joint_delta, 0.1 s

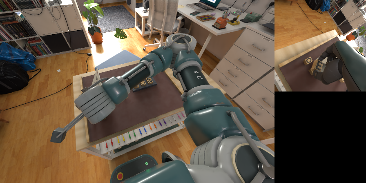R joints 88 24 -92 137 50 -87 85, 359 81 127, 0 -1 -100, 87 48 0, 13, tips 15 27 124, 15 67 125, 6 44 68, -10 40 61, -21 40 55. Torso joints 579. Base. Camera 121 -28 550, 54 -21 -81, -36 -93 0

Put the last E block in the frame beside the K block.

R540612558462620618288487t501514496i502487496m500500498r500500498l500500499 B500500500
